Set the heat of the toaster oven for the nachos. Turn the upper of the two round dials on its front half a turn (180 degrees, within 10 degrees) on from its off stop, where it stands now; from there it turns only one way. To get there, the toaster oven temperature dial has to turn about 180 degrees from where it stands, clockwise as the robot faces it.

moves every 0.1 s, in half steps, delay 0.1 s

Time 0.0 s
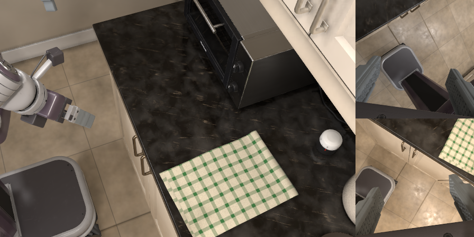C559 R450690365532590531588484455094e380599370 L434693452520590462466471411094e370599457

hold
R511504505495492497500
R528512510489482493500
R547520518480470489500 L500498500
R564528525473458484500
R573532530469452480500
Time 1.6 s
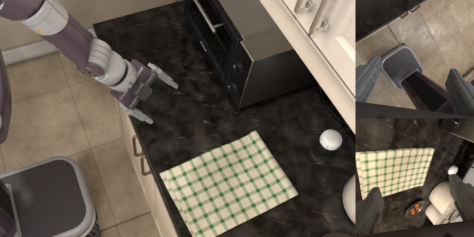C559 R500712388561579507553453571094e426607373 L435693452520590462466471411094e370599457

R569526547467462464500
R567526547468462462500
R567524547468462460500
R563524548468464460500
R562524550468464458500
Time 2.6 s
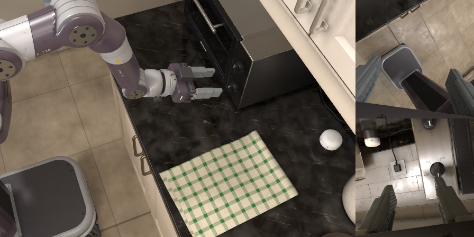C559 R536726415593525526473503596056e458645390 L435693452520590462466471411094e370599457

R531512534480480458500
R522508525483484466500
R513506518488490475500
R506502511494494485500
hold
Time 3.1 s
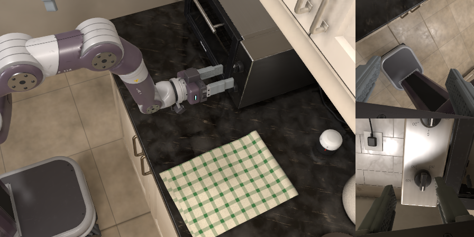C559 R544730423593501537464528589056e465665392 L435693452520590462466471411094e370599456

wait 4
R498496498
hold
R498496500
hold
hold
R500498502
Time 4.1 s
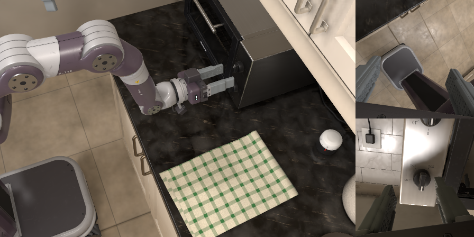C559 R544730424593500538464529589056e465666392 L435693452520590462466471411094e370599457

R514498516
R528496530
R532498530
R527498520500500500494
R518498510
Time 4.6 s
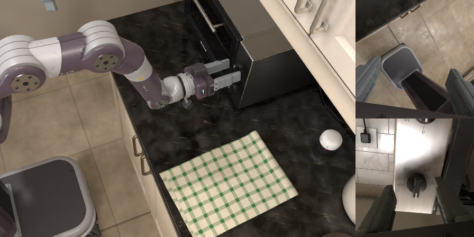C559 R550730429593500538464529589056e465669394 L435693452520590462466471411094e370599457

R506496503
R502496500
R498498500
hold
R498498500500500500460
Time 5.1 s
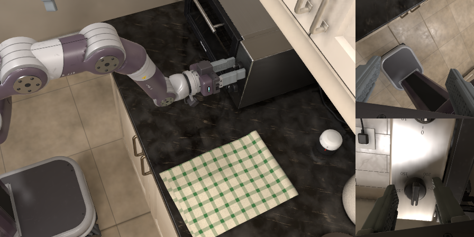C559 R552729431592500538463528589050e465671394 L435693452520590462466471411094e370599457

R498498498500500500460
R498498498500500500460
hold
hold
R498498498500500498470
R498498498506500501500
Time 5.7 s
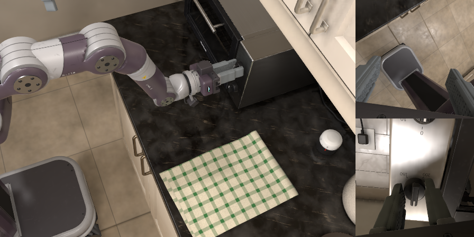C559 R552730431592500538463528589030e465671394 L435693452520590462466471411094e370599457

R498498498541500517500
R498498498577500532500
R498498498592500540500
R498498498594500539500
R498498498594500539500
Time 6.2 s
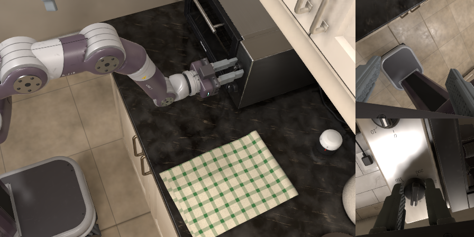C559 R552730431592500538463476590030e465671394 L435693452520590462466471411094e370599457

R498498498594500539500
R498498498594500539500
R498498498596500539500
R498498498594500539500
R498498498596500539500
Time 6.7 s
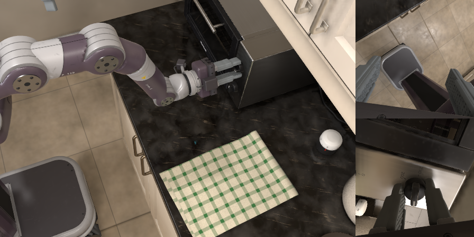C559 R552730431593500538487406532030e465671394 L435693452520590462466471411094e370599457

R498498498596500539500
R498498498594500539500
R498498498596500539500
R498498498594498539500
R498498498594498539500
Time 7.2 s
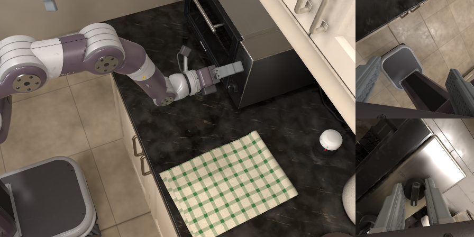C559 R552729431593500538522420444030e465671394 L435693452520590462466471411094e370599457

R498498498588500538500
R498498498554500523500
R498498498517500508500
hold
hold
